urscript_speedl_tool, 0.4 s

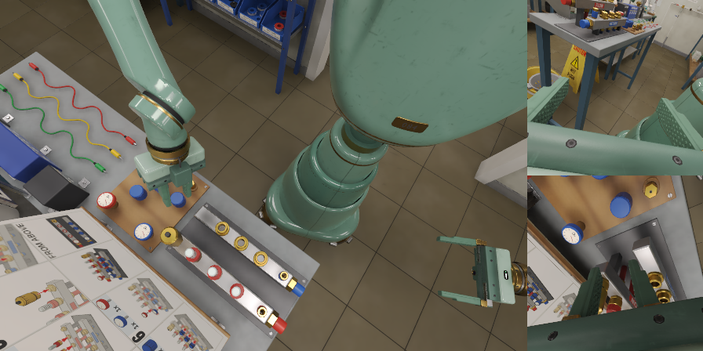R -149 532 172, -9 93 -34, 78 28 56, 34. L 451 619 41, -96 21 19, 18 -6 98, 110. Base. Camera 673, 5 92 38, 100 -6 0

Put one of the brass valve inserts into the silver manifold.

speedl(in_tool([0.077, 0.079, 0.039, 0.42, 0.16, -2.08]), a=5) # right
rq_move(176) # right
speedl(in_tool([0.000, 0.000, 0.000, 0.00, 0.00, 0.00]), a=5) # left
rq_move(0) # left
set_base([0.000, 0.000, 0.000])
